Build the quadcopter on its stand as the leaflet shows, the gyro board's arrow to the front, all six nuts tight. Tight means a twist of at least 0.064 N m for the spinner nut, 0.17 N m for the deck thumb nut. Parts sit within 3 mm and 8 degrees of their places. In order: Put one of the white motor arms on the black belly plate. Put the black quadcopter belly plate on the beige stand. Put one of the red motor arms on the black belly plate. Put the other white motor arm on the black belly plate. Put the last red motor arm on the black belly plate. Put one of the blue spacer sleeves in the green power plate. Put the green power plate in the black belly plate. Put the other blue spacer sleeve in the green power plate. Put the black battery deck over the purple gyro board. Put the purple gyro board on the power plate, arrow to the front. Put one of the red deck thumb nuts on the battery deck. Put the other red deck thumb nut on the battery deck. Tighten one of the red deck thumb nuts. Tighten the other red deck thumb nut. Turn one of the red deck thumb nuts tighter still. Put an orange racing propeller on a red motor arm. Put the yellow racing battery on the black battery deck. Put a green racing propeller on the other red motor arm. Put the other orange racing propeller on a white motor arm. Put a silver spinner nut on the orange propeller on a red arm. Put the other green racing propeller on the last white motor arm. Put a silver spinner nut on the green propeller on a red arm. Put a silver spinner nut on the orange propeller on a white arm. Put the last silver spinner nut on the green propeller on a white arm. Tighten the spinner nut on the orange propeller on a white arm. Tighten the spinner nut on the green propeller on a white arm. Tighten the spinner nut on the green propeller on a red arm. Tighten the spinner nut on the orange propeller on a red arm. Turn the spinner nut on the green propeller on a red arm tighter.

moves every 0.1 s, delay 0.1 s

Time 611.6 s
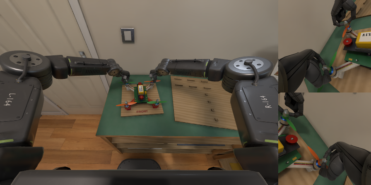C551 R524625376500600500469500595007t513525590i516551591m506538552r492536547l482535542e580554303 L476625373499600499446499416005t515474591i515450592m505463553r492465547l482465543e416552303 E500550

Rt500496500i500503500
Rt500496500i500503500
Rt501499500i499503500m500499504r500499503l501498502
Rm500498506l500498504
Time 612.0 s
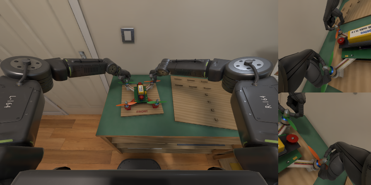C551 R524625376500600500469500595013t513521590i516555591m506538552r492536547l482535542e580554303 L475625373500600500434500424005t515474591i515450592m505463553r492465547l482465543e415553302 E500550

R500499499500499500500m500498506r500498506l501498504
R500499499500495500500i499501500m499500505r500499503l500499505
R500499499500491500500t501500501m499501504
R499499499500492500500m500501503r500500502
